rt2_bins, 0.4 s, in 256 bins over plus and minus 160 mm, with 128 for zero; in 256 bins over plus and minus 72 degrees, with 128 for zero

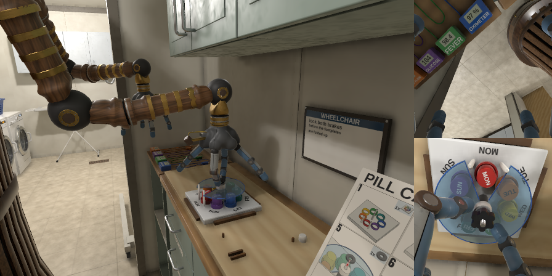R 610 -202 114, -1 0 -100, 69 73 -1, 41, tips 0 -31 179, 146 0 158, 0 30 179, -146 0 157. L 483 293 200, 0 0 -100, 0 -100 0, 195, tips 0 110 179, 110 0 179, 0 -110 179, -110 0 179. Base. Camera 242 -894 457, 41 88 -25, 90 -43 -3

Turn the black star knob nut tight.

0 128 127 128 128 128 199 217 128 135 129 128 128 128 128 123 128 128 128 128 128 128 128 128 128 128 0 128 128 128 128 128 128 128 128 128 128 128 128 128 128 128
